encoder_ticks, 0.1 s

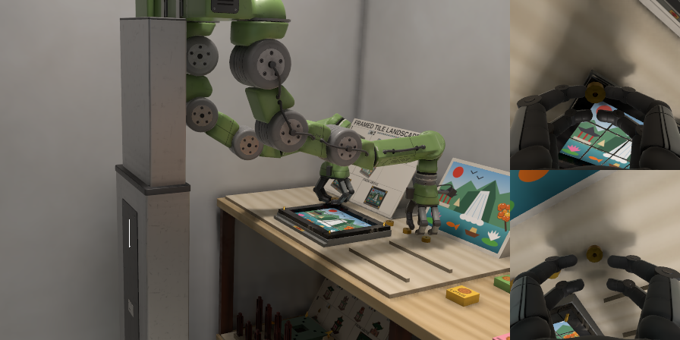R joints 1 22 39 31 143 113 -106, 616 -211 37, 0 0 -100, -38 -93 0, 39, tips 18 -31 136, 18 24 129, -18 24 130, -18 -24 130. L joints -10 3 43 58 133 130 -97, 536 116 44, 0 0 -100, 50 -87 0, 20, tips 18 18 131, 18 -18 130, -18 -10 128, -18 10 128. Torso joints 711. Base. Camera -560 -1414 581, 45 86 -22, 89 -46 3
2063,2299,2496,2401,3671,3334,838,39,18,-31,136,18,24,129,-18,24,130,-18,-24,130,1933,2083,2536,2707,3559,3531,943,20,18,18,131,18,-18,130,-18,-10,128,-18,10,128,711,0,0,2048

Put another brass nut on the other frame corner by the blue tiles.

2062,2298,2492,2403,3674,3328,841,41,18,-29,131,18,27,131,-18,27,131,-18,-27,131,1933,2084,2535,2706,3560,3530,943,5,18,14,129,19,-11,127,-18,-11,128,-18,11,128,711,0,0,2048
